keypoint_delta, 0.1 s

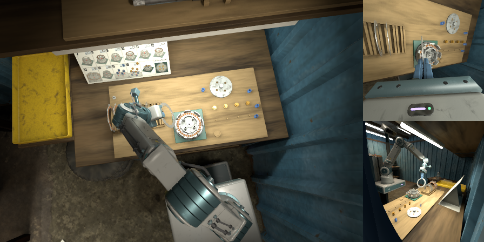R -81 915 199, 42 88 21, 86 -46 23, 2. Base. Camera 1128, 0 98 19, 100 0 0

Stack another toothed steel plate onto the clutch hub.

R505510472532480519522480517 B500500500
